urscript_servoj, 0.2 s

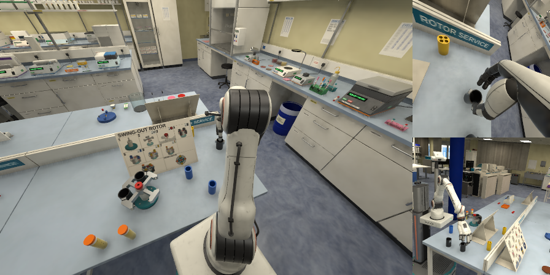R joints 34 23 100 -8 38 -13, 579 -325 115, -18 13 -97, 82 -52 -22, 57, tips 21 28 176, 34 106 178, 9 105 178, -14 57 93, -30 55 85. Torso joints 537. Base. Camera 13 113 759, 63 -37 -68, -50 -86 0
servoj([0.6018, 0.3956, 1.7484, -0.1331, 0.6680, -0.2336])
rq_move(149)
set_thumb([0.021, 0.028, 0.176])
set_index([0.034, 0.106, 0.178])
set_middle([0.009, 0.105, 0.178])
set_ring([-0.014, 0.057, 0.093])
set_little([-0.030, 0.055, 0.085])
set_torso([0.537])
set_base([0.000, 0.000, 0.0000])

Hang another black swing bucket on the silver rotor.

servoj([0.6022, 0.3966, 1.7561, -0.1332, 0.6586, -0.2254])
rq_move(146)
set_thumb([0.021, 0.025, 0.176])
set_index([0.034, 0.108, 0.178])
set_middle([0.009, 0.107, 0.178])
set_little([-0.030, 0.056, 0.084])
set_base([0.000, 0.000, 0.0004])
